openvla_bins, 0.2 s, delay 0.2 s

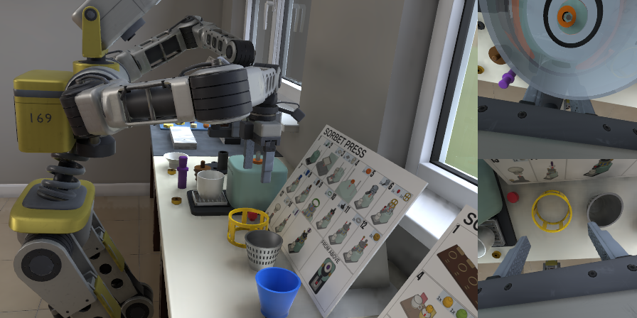R 40 26 981, -8 95 30, 38 30 -87, 87. L -13 -78 1174, -8 95 30, 21 31 -93, 33. Base. Camera 497, 8 -95 -30

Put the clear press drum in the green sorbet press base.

128 128 128 128 128 128 202 127 131 129 129 128 127 50 128 128 128
